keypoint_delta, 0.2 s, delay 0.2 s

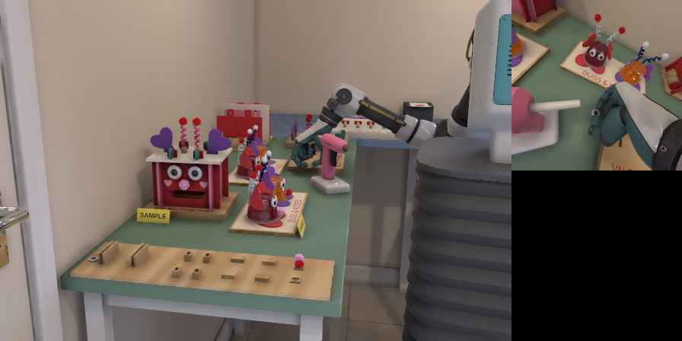R 155 409 1507, 6 97 -25, -96 13 25, 5, tips 18 32 106, 18 60 108, 6 45 66, -10 41 59, -22 41 53. Base. Camera 434, 0 27 96, 100 0 0

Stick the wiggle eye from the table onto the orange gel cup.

R510497581432427385461443400t501506497i501494497m500500498r500501498l500500498 B500500500
